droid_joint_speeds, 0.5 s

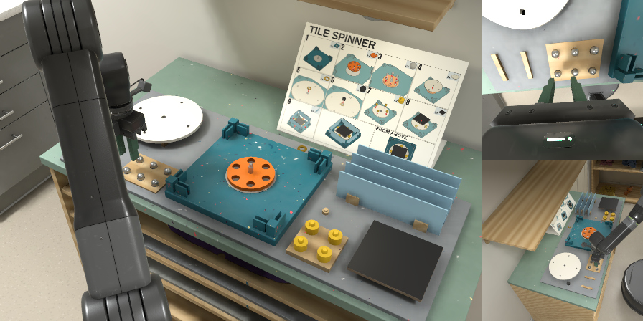R joints -51 48 75 0 58 50, 466 391 83, -1 -1 -100, 1 -100 1, 31. Torso joints 494. Base. Camera -212 -373 888, 64 41 -65, 53 -85 -1

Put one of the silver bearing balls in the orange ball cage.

[-0.03, 0.08, -0.01, 0.01, -0.08, 0.02, 0.72, 0.000, 0.000, 0.000, 0.000]
